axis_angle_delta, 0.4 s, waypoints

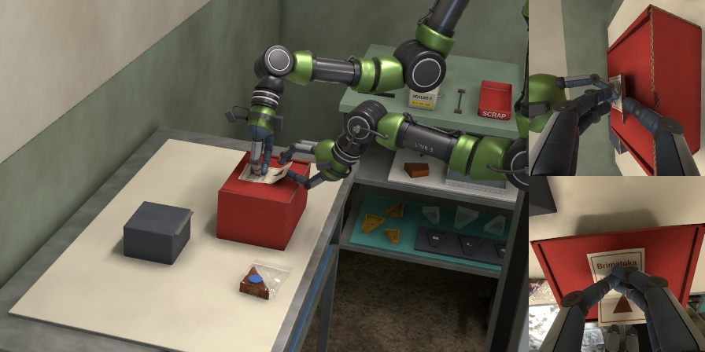R 551 -18 995, 0 1 -100, -22 -98 -1, 0, tips 0 -4 144, 12 1 145, -12 1 145. L 484 -1 1015, 77 -47 -42, -36 22 -91, 14, tips 0 16 145, 12 -15 147, -12 -15 146. Base. Camera 505 1720 1849, 2 -89 -45, -100 -5 6

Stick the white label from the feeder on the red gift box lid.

right position: -0.1 -0.1 -0.6; rotation: -0.94 0.27 0.19 0.1; thumb: 0.0 0.9 -0.4; index: 0.0 -0.8 -0.3; middle: 0.0 -0.7 -0.2
left position: -1.3 0.4 0.1; rotation: -0.05 0.38 -0.92 0.2; gripper: 0.0; thumb: 0.0 -0.4 -0.2; index: 0.0 0.0 0.0; middle: 0.0 0.0 0.0
base: 0.0 -0.1 0.0
